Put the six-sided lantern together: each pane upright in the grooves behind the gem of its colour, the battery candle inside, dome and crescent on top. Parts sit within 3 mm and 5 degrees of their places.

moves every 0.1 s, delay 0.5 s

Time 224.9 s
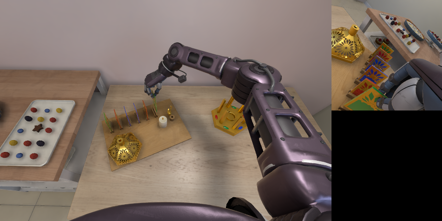C556 R486617351494600498403493478000t512533604i520544606m505545605r492533552l483533547e553565311 E500556

R521488500500518500500
R524491500499518500500r500501499l500501499
R526494500499518499500e524481486
R529496500499518499500e522482486
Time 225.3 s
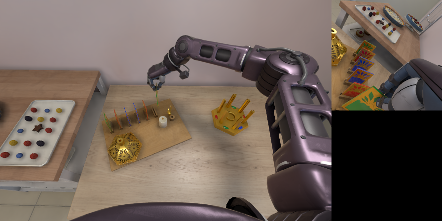C556 R491606351493600499401493510000t513533604i520544606m505545605r492533550l482533545e566553309 E500556

R530497500500518499500e522486485
R531499500500519499500m499494497r499501499l500501500e520488485
R531499500499519500500e519487484
R531498500499518500500
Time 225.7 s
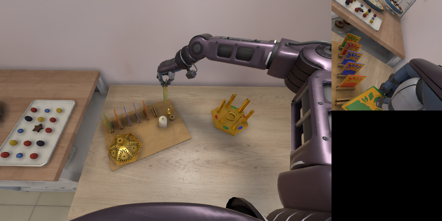C556 R500602351493600501406493533000t513533604i520544606m505545605r492534549l482534543e574548305 E500556

R531498501500518499500
R531498501500518499500
R530498500499519499500r500501499
R531499500499519499500
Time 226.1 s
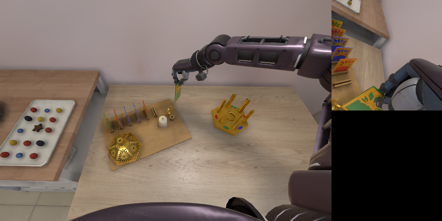C556 R514602352494600502419494558000t513533604i520544606m505545605r492535548l482535543e584541298 E500556

R530498501500518500500
R531498500500518500500
R531498500499518499500e512501486
R531498500499518499500e510499487
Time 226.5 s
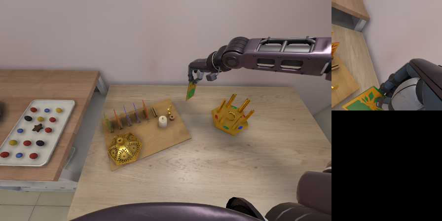C556 R530601352495600503441495580000t513533604i520544606m505545605r491535547l482535543e593538290 E500556

R531498501500519499500e509501488
R531498501500519499500e509503488
R530498500500518499500e508503489
R531499500500518499500e506502491
